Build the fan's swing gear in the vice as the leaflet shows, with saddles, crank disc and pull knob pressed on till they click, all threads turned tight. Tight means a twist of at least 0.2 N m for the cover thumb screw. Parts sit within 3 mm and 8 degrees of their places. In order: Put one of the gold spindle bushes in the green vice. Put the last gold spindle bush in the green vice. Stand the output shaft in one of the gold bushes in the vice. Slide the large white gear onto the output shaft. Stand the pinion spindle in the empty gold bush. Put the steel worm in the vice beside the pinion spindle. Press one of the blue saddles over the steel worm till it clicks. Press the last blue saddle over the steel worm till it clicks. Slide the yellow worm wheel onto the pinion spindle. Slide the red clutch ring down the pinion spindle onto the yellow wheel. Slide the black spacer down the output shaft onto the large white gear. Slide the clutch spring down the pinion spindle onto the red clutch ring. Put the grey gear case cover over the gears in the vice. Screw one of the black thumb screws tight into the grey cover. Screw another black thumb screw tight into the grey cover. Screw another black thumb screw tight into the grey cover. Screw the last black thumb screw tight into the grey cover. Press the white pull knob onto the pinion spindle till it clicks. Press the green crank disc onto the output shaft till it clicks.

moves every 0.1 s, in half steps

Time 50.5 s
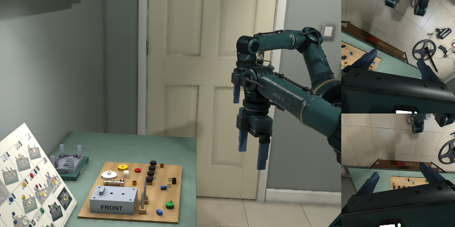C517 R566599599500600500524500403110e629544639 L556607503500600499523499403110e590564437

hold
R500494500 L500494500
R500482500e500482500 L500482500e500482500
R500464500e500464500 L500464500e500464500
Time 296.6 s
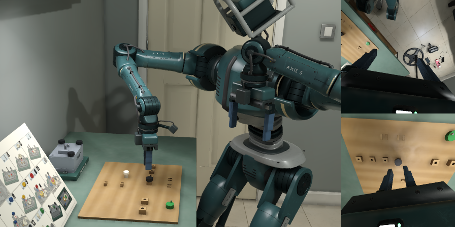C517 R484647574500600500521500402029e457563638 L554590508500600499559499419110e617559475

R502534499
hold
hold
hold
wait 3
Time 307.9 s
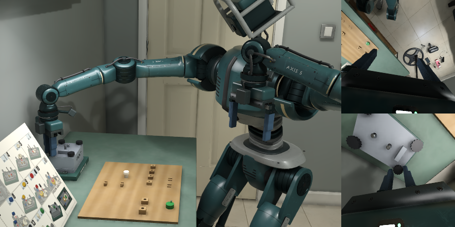C517 R397644588500600500578500437027e458575630 L554590508500600499559499419110e617559475

R506502498502376499500
R506500498502384499500
R504500499502426499500e498498501
R501500502500470500500
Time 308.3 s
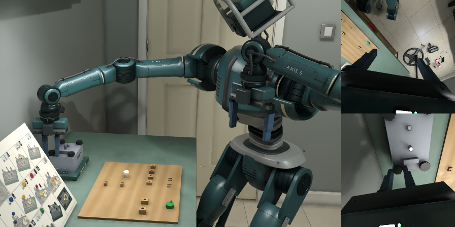C517 R398644587500600500600500508027e457575632 L554590508500600499559499419110e617559475

R500500500
hold
R499500498500510500491
R497500500500550500500
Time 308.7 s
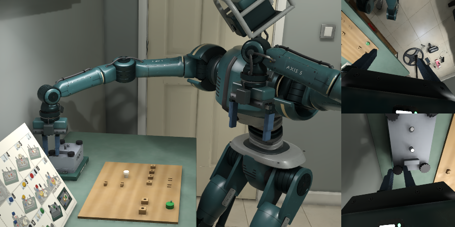C517 R398644587500600500600500508027e457575632 L554590508500600499559499419110e617559475

R496500501500594500500
R494500502498620501500e500496490
R494500502498624501500
R494500505498624501494
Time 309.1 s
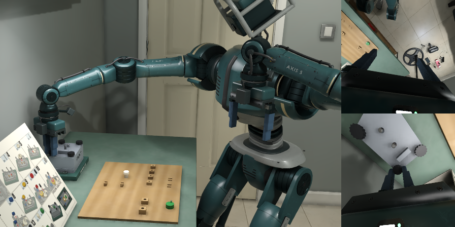C517 R398644587500600500584500446022e458575630 L554590508500600499559499419110e617558475

R495500507500624503500
R495500507500624503500
R498500507500624503500e497490503
R499500508500624503500
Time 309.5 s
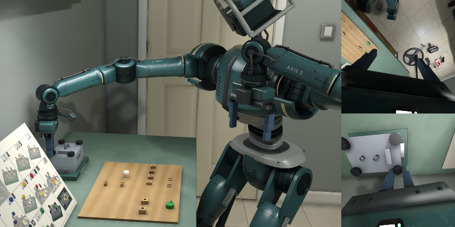C517 R397644588500600500511500401022e458575630 L554590508500600499559499419110e617559475

R501500507500616503500
R499500506498574501500
R500500503500530500500
hold
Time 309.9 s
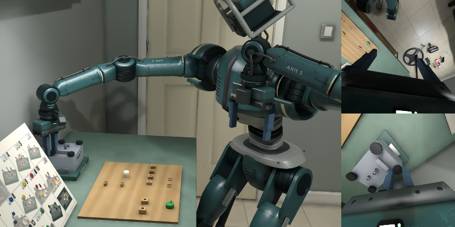C517 R397644589500600500447500415022e457574631 L554590508500600499559499419110e617559475

hold
R497500500500450500510
R497500497500400500505
R498500494502376499500e504502492
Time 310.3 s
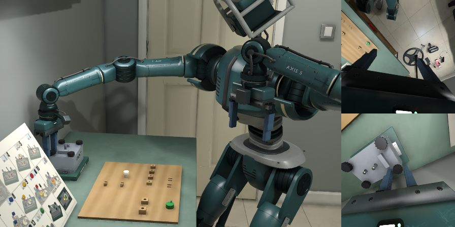C517 R397644589500600500478500403032e458575631 L554590508500600499559499419110e617559475

R501500492502376499500
R502500493502376499500
R503500495502376499500
R503500495502376499500e502496499
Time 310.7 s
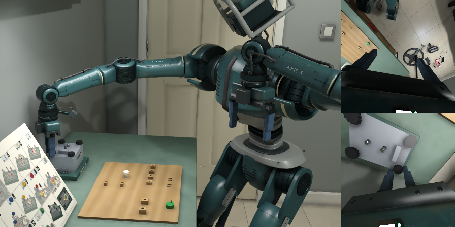C517 R397644588500600500562500422027e458575630 L554590508500600499559499419110e617559475

R506500495502376499500
R506500495502376499500
R507502499502384499500
R503500500502426499500
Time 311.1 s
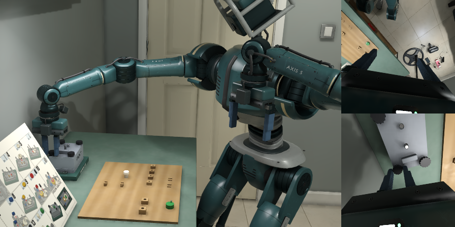C517 R398644587500600500600500497027e458575631 L554590508500600499559499419110e617558475

R501500502500472500500
hold
R500500500500500500500
hold
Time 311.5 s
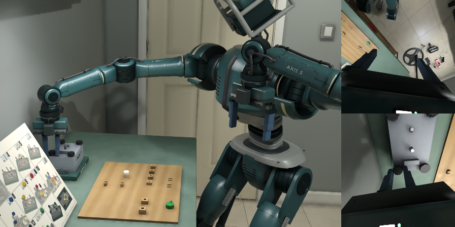C517 R398644587500600500599500510027e457575632 L554590508500600499559499419110e617558475

hold
R497500500500550500491
R494500502498600501500e500494490
R494500502498622501500
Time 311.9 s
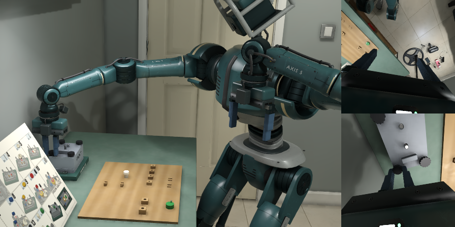C517 R398644587500600500597500476023e458575630 L554590508500600499559499419110e617558475

R495500504498624501500
R495500504498624501500
R497500505498624501494
R498500507500624503500e497492503
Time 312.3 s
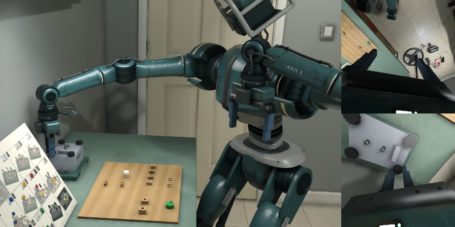C517 R397644588500600500543500410022e458575630 L554590508500600499559499419110e617558475

R498500507500624503500
R501500507498624501500
R501500507498616501500
R501500504500574500500
